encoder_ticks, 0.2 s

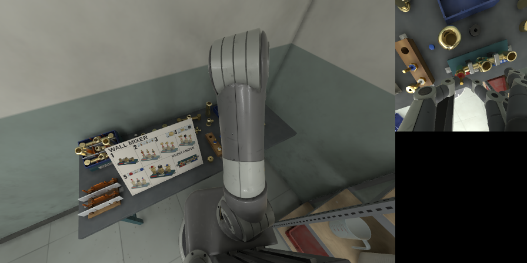R joints -18 28 -45 122 14 46 38, 473 -175 125, 0 -6 -100, -7 -100 6, 3, tips 0 -14 175, 30 102 173, 0 12 177, -30 102 173. Torso joints 809. Camera 13 147 819, 59 -8 -80, -13 -99 0
1846,2367,1536,3436,2211,2569,2475,3,0,-14,175,30,102,173,0,12,177,-30,102,173,809

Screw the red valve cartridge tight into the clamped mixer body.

1788,2409,1459,3422,2260,2620,2683,0,0,4,167,30,95,176,0,-14,164,-30,95,176,809
